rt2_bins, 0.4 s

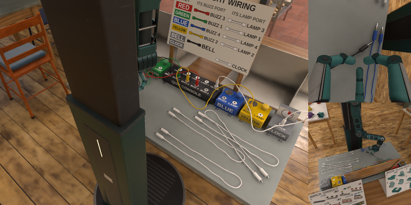R 171 150 50, -39 -34 -86, -89 38 26, 23, tips 0 -19 136, 17 10 136, -18 10 136. Base. Camera -417 -411 781, 57 43 -70, 60 -80 1

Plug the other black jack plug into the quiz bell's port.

0 113 112 102 128 128 121 215 128 128 128 128 128 128 128 128 128 128 128 128
